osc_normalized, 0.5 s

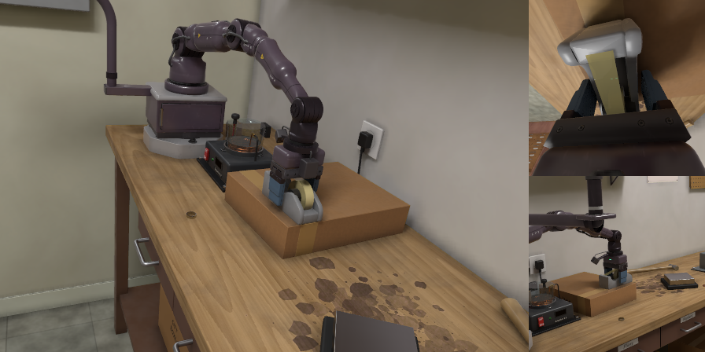R 576 74 104, 0 0 -100, -11 99 0, 70. Camera 1310 -374 497, -82 42 -39, 40 91 13

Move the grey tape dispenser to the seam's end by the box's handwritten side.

[-0.047, -0.007, 0.053, -0.001, 0.004, -0.001, -0.02]
